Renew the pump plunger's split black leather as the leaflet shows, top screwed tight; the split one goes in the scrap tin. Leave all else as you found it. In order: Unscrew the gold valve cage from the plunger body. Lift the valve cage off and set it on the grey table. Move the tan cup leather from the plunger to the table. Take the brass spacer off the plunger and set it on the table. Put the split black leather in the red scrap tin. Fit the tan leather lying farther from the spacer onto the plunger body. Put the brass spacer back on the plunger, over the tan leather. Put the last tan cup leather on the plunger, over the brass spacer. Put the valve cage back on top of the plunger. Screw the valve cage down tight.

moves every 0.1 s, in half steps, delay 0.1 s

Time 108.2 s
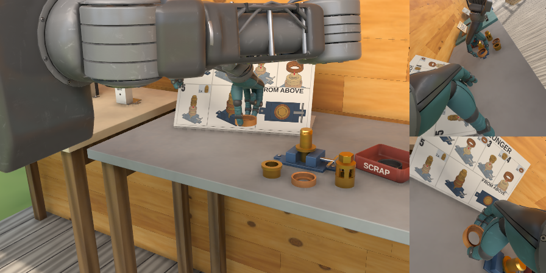C520 R523595538500600500549500587047t515518624i524580626m506580625r490542557e544528435 L463579576500600500405500530096t515512623i521394624m504394625r487393622e366551542

R598488455t501517497i499492499m500491498
R598492455t501515497i499493499
R594494459t500512498i499494499m500493499
R585498461t500511499i499495500m500494499
R562500471t500510499i499496500e508496467
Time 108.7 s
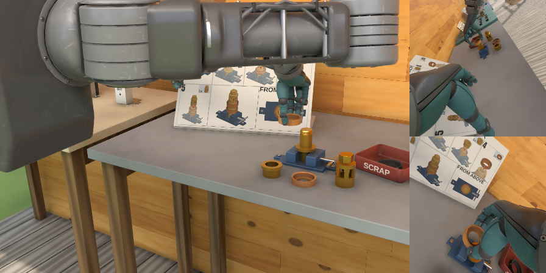C520 R549592526500600500549500587046t516518624i524580625m506579625r490543556e552526417 L463579576500600500405500530096t515512623i521394624m504394625r487393622e366551542

R538502483e504494480
R516502494t500509498m500495499
R506502498
Rt500509499i500496500
Rt501513498i500495499m500494499
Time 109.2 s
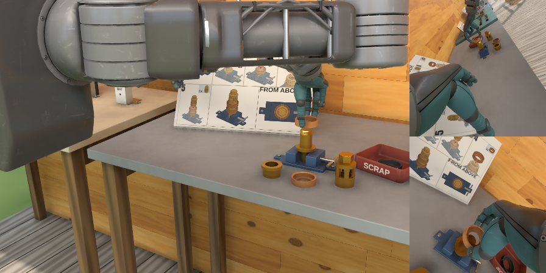C520 R556593523499600500549500587047t516517624i523580626m506579625r490543556e553526412 L463579576500600500405500530096t515512623i521394624m504394625r487393622e366551542

Rt501516497i499493499m500492498
R499508498
R500514497t501515498
R500516497t501513498m500493499
R500512500i499494500
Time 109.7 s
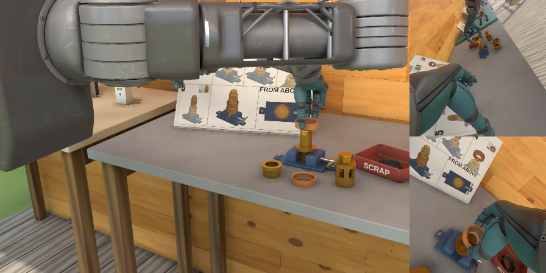C520 R556594523500600500549500587047t516518624i523580625m506579625r490543556e553526412 L463579576500600500405500530096t515512623i521394624m504394625r487393622e366551542

R500510500t500512498
R500508500i500495500m500494499
R500514500t500511499
R500520500
R500528500t500510499i499496499m500495499
